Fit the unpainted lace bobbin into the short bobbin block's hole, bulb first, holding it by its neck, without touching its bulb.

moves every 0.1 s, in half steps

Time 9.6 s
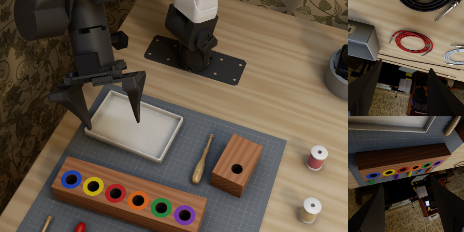C555 R477660356516571431598481503075 L628661299472574439593505464075

R500500500500500500490
R502500501504500497500
R504502502511502497482
R513504505521506495500
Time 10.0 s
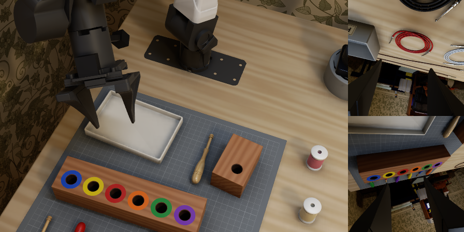C555 R477660356517572433598479502055 L628661299472574439593505464075

R528506507530508496489
R550512509533510498500
R570520514534512500490
R584524517531514506500
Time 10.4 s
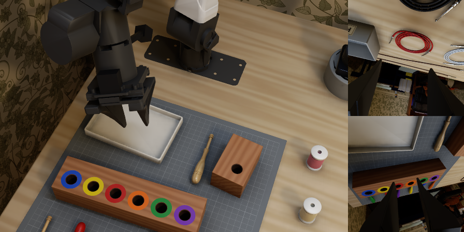C555 R488663357514585449597479491034 L628661299472574439593505464075

R593532522529516509500
R596538521525518514500
R594540520520520518500
R579538518513520518500
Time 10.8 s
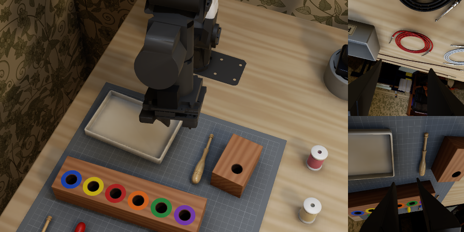C555 R506669361500593462597490476034 L628661299472574439593505464075

R555532517505518519500
R533526511500514516500
R517520507499510513500
hold
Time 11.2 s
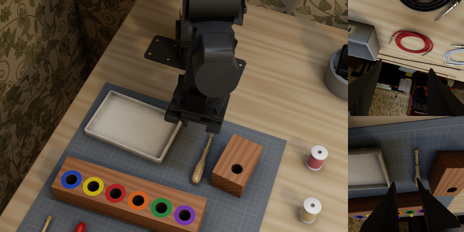C555 R512673363489593464595499468034 L628661299472574439593505464075

R502506501498502504500
hold
hold
R502506501
R514512499500504500500
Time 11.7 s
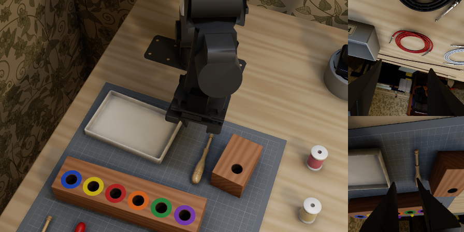C555 R512674363488592464595499468034 L628661299472574439593505464075

R528522495501508498500
R529538493502510496500
R519552495501508498500
R510554499500506500500
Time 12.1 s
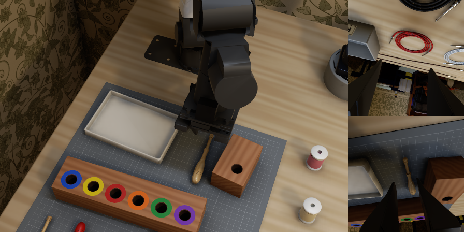C555 R517679361489593465593497463034 L628661299472574439593505464075

R504546502
R499534502
R499526502
hold
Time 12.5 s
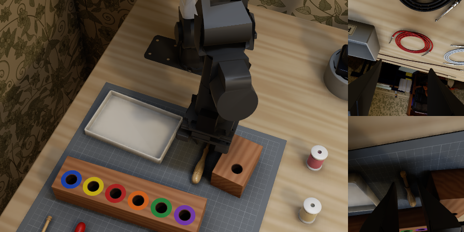C555 R517685361488593464593497462034 L628661299472574439593505464075

R498512504
hold
hold
R498512504502500501466
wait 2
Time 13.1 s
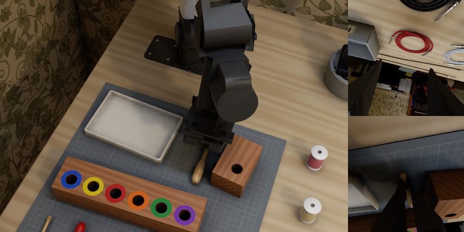C555 R518685360489592463593496462004 L628661299472574439593505464075

hold
hold
hold
R495494509
R496464507
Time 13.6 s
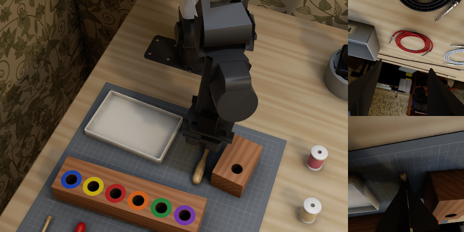C555 R518685361489593465593497462004 L628661299472574439593505464075

R502430505503502499500
R508400493498506495500
R517396489499512486500
R524412490505518475500
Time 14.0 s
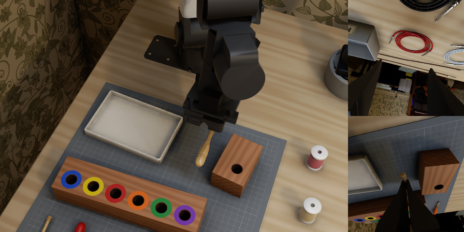C555 R519669361492594467590493458004 L628661299472574439593505464075

R526428494510522469500
R527440492513524468500
R525448491514524467500
R525454488512526466500
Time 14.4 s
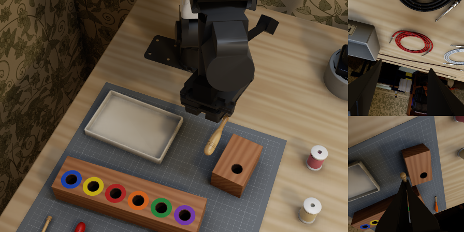C555 R524660360506596474582480446004 L628661299472574439593505464075

R521460487511526467500
R520462484511526467500
R519464483512526466500
R516464484512528466500
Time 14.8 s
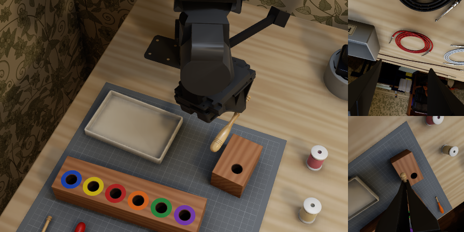C555 R528653358525595479564468430004 L628661299472574439593505464075

R516466484513528468500
R514468483513526468500
R512470482514526467500
R509472480512526466500
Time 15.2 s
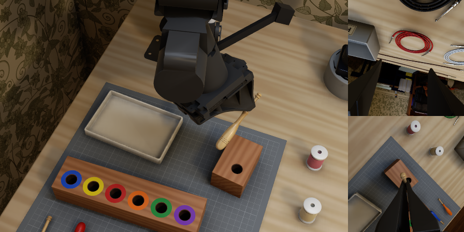C555 R530648355540590482545464418004 L628661299472574439593505464075

R509472480512528466500
R507474479512528466500
R504474477514526467500
R501478478513526468500
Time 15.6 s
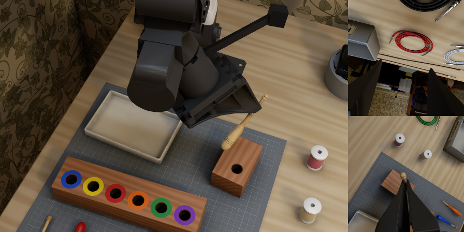C555 R531644352555582481523464410004 L628661299472574439593505464075

R501480478514526467500
R499482481512526466500
R498488483515526465500
R497494485515526465500
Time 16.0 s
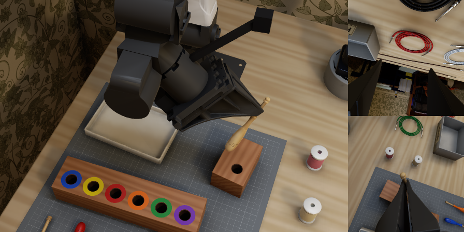C555 R531641348567571477501468405004 L628661299472574439593505464075

R495498484515526465500
R493500484513526464500
R491502484513526464500
R490506485513524464500
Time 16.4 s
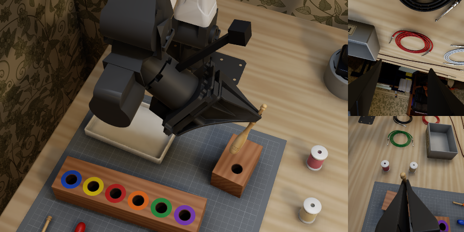C555 R529641346576557471480478405004 L628661299472574439593505464075

R490510485514524462500
R489514487514524462500
R486518488511524463500
R484524487511524463500
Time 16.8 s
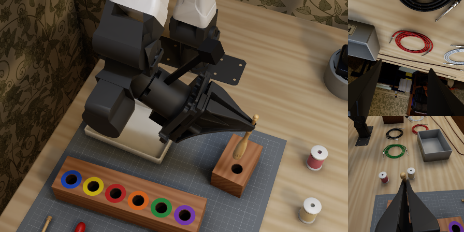C555 R528643344582544464465490407004 L628661299472574439593505464075

R488530489511520467500
R494538494507514479500
R497534496502508488500
R498520499
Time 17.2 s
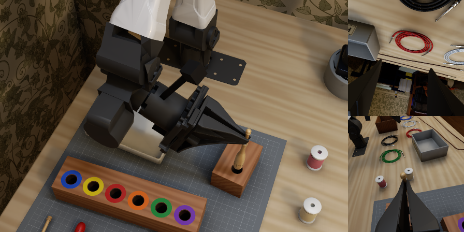C555 R527649342584534458456499410004 L628661299472574439593505464075

hold
hold
R501504507503502495500
R501508514
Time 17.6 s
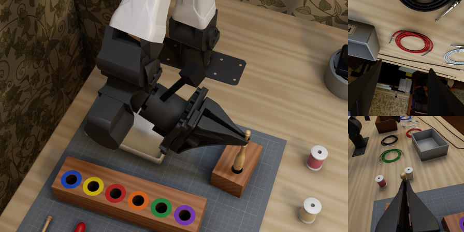C555 R526650343584534458456499410004 L628661299472574439593505464075

R501514514501500494500
R499516511499500493500
R497518505
R498520504
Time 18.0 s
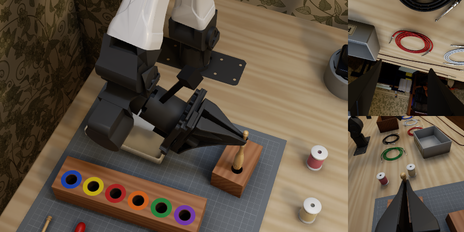C555 R526653345585533459456501410004 L627661299472574439593505464075

R499520502
R497520501
R498524499
R498528499
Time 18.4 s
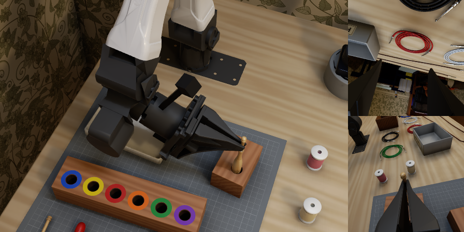C555 R526657345585532459456501410004 L628661299472574439593505464075

R497532501
R497530501
R500526500
R500520500
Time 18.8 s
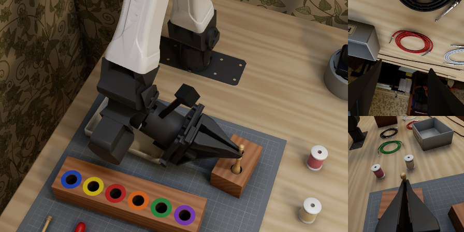C555 R526663344585532459456501410004 L628661299472574439593505464075

hold
hold
R499506502501500498528
hold
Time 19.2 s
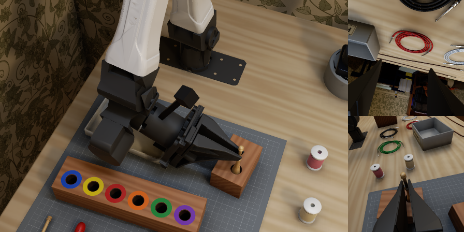C555 R526664345585532458456501410019 L628661299472574439593505464075

hold
hold
R498500499500502500509
R495486502
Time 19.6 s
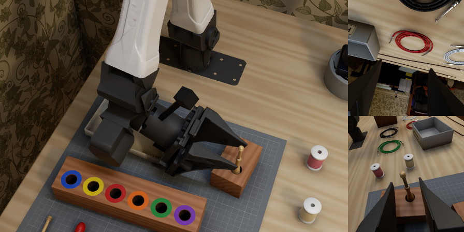C555 R526664344585532458456502410041 L628661299472574439593505464075

R490468506500500500517
R483446506
R477430505496500503517
R478424506
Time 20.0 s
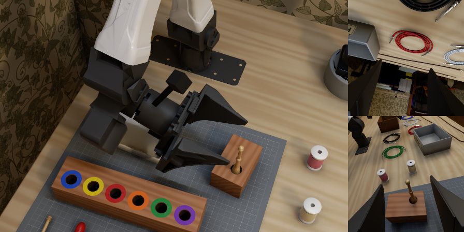C555 R523655346586531459456503410075 L628661299472574439593505464075

R481424510
R484434507
R488448505
R494468503
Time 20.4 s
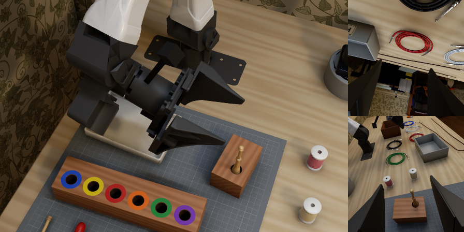C555 R521645347586531459456503410075 L628661299472574439593505464075

hold
hold
hold
hold
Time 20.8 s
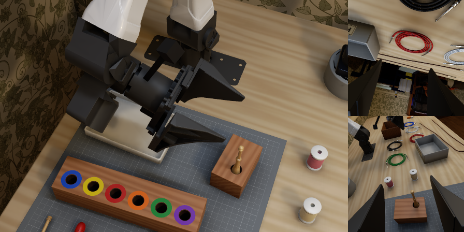C555 R521643347586531459455503411075 L628661299472574439593505464075

hold
hold
hold
hold
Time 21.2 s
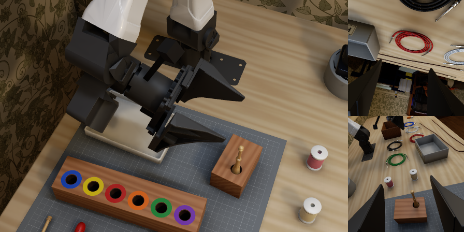C555 R521643347586531459455503411075 L628661299472574439593505464075

hold
hold
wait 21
R497496501
done
